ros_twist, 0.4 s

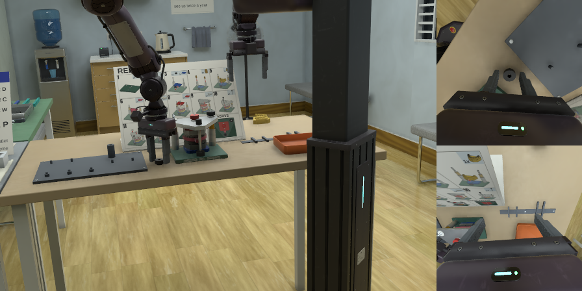R 350 -261 214, 0 0 -100, -56 -83 0, 110. L 401 134 18, 0 0 -100, 100 6 0, 44. Base. Camera -602 1089 413, 61 -75 -26, -78 -62 -5

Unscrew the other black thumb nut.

right_twist: {linear: {x: 0.004, y: 0.045, z: -0.011}, angular: {x: 0.00, y: 0.00, z: -0.55}}
right_gripper: {position: 0.070}
left_twist: {linear: {x: 0.009, y: 0.008, z: 0.146}, angular: {x: 0.00, y: 0.00, z: -0.05}}
left_gripper: {position: 0.044}
cmd_vel: {linear: {x: 0.000, y: 0.000}, angular: {z: 0.000}}
